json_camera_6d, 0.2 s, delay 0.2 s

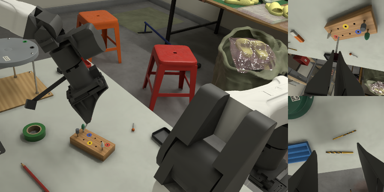R 189 212 583, -16 83 53, -65 -50 58, 75. L -151 59 745, 42 78 47, -27 -38 88, 9. Camera 598, 11 -82 -57
{"right": {"position": [0.189, 0.212, 0.583], "rotation": [-0.746, 0.253, -0.616, -0.647, -0.495, 0.580], "gripper": 0.075}, "left": {"position": [-0.151, 0.059, 0.745], "rotation": [-0.867, 0.496, -0.048, -0.269, -0.384, 0.883], "gripper": 0.009}}

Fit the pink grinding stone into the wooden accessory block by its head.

{"right": {"position": [0.189, 0.212, 0.583], "rotation": [-0.746, 0.253, -0.616, -0.647, -0.495, 0.580], "gripper": 0.075}, "left": {"position": [-0.166, 0.066, 0.742], "rotation": [-0.870, 0.414, 0.267, -0.001, -0.544, 0.839], "gripper": 0.004}}
